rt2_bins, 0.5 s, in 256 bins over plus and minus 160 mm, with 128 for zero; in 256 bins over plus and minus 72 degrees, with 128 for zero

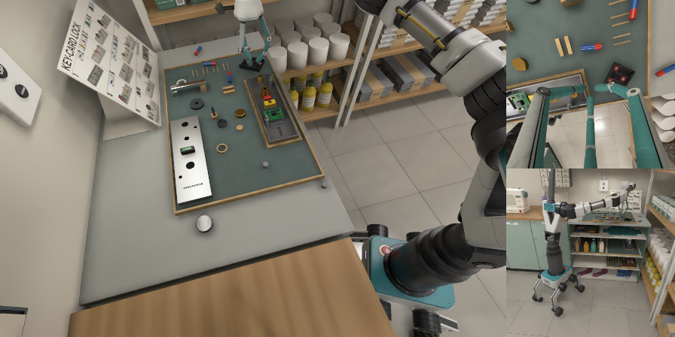R 696 -430 944, -1 0 -100, -26 -96 0, 19, tips 0 -16 199, 14 8 200, -14 8 199. Base. Camera 476 307 1466, 19 -50 -84, -97 -24 -7

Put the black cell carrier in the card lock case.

0 144 105 104 129 129 135 226 128 128 128 128 128 128 128 128 128 128 128 128
